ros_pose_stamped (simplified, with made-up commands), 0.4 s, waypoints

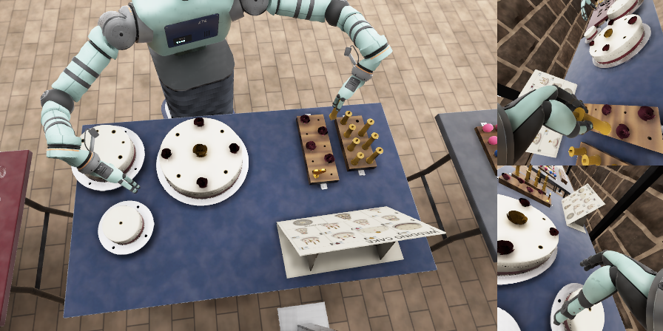R 550 -362 194, -7 10 -99, 81 59 0, 81, tips 13 -10 103, 18 89 104, 3 90 105. L 546 380 230, 0 1 -100, -55 83 1, 12, tips 13 -26 104, 19 -51 105, 3 -50 105. Base. Camera 991 -172 1117, -35 19 -92, 37 93 5
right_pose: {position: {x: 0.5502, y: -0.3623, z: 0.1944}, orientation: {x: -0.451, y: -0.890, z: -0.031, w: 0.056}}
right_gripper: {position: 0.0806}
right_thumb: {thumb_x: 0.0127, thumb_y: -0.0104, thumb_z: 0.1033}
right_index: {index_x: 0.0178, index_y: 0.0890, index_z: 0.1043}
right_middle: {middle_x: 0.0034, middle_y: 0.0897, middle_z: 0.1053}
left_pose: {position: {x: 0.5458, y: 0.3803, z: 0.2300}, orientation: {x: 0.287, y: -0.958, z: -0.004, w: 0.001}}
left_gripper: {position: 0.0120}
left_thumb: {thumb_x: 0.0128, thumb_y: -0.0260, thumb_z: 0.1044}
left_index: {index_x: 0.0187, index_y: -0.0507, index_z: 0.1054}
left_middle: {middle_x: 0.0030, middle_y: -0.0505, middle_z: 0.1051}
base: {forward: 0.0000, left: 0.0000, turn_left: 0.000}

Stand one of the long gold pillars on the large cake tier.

right_pose: {position: {x: 0.5500, y: -0.3625, z: 0.1945}, orientation: {x: -0.451, y: -0.890, z: -0.031, w: 0.056}}
right_thumb: {thumb_x: 0.0126, thumb_y: -0.0103, thumb_z: 0.1033}
left_pose: {position: {x: 0.5472, y: 0.2317, z: 0.2326}, orientation: {x: 0.311, y: -0.950, z: -0.002, w: -0.001}}
left_gripper: {position: 0.0005}
left_thumb: {thumb_x: 0.0147, thumb_y: -0.0418, thumb_z: 0.0994}
left_index: {index_x: 0.0176, index_y: -0.0403, index_z: 0.1015}
left_middle: {middle_x: 0.0034, middle_y: -0.0457, middle_z: 0.1032}
base: {forward: -0.0001, left: 0.0000, turn_left: 0.000}
